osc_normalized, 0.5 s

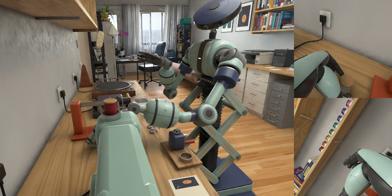R 442 3 353, 32 94 12, 91 -34 25, 96, tips 15 -12 123, 21 106 124, 4 106 125, -13 107 122. L 765 338 38, 50 -45 -75, -68 -73 -1, 28, tips 15 -17 124, 15 -77 126, 6 -43 74, -10 -40 66. Camera 677 1074 445, -19 -93 -30, -98 20 -2

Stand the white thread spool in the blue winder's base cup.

[0.000, 0.000, 0.000, 0.000, 0.000, 0.000, -1.00, 0.000, 0.000, 0.000, 0.000, 0.000, 0.000, 0.000, 0.000, 0.000, 0.000, 0.000, 0.000, 0.000, 0.000, 0.000, 0.000, 0.000, 0.000, 0.63, 0.001, -0.032, 0.000, 0.001, 0.060, 0.001, 0.000, 0.000, 0.000, 0.000, 0.000, 0.000]
